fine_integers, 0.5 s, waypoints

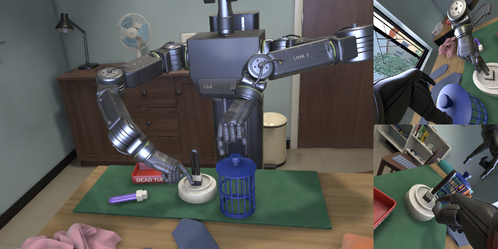R 559 -58 835, -1 9 -100, -11 99 9, 0, tips 27 65 80, 24 92 102, 4 34 53, -8 31 49, -18 31 46. L 557 120 973, 11 7 -99, -85 52 -6, 49, tips 13 3 104, 12 -80 105, 5 -37 63, -8 -34 56, -18 -33 50. Camera 1291 283 1357, -86 -33 -39, -32 94 -9
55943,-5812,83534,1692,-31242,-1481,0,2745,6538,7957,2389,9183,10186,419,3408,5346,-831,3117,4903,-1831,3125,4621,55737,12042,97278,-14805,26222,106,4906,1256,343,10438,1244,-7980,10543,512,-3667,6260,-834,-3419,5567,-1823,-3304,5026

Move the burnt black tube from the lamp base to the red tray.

55917,-5871,83507,1832,-31241,-1606,0,2694,6719,7873,2385,9201,10179,417,3410,5337,-835,3121,4896,-1804,3114,4640,51755,6095,92272,-8002,24287,432,3050,1255,-1223,10447,1249,-6766,10550,596,-3664,6247,-834,-3319,5568,-1779,-3311,4953
